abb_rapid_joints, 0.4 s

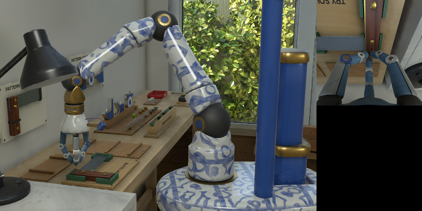R joints 55 32 62 112 -35 56 -17, 477 -47 67, 3 0 -100, 76 65 2, 8, tips 0 -11 146, 10 6 147, -11 6 146. Torso joints 480. Camera 288 1260 533, -5 -97 -22, -100 6 -1
MoveAbsJ [55.4,31.8,62.4,111.6,-34.7,56.0,-17.4], vmax, fine, tool0;
g_MoveTo 7.6;
Set_thumb [0.0,-11.2,146.4];
Set_index [9.6,5.5,146.5];
Set_middle [-11.5,6.3,146.2];
Set_torso [479.5];

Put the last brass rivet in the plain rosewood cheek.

MoveAbsJ [53.2,33.0,61.6,110.7,-34.7,56.9,-16.6], vmax, fine, tool0;
g_MoveTo 0.0;
Set_thumb [0.0,-6.1,144.1];
Set_index [3.7,2.1,143.5];
Set_middle [-5.0,2.7,142.5];
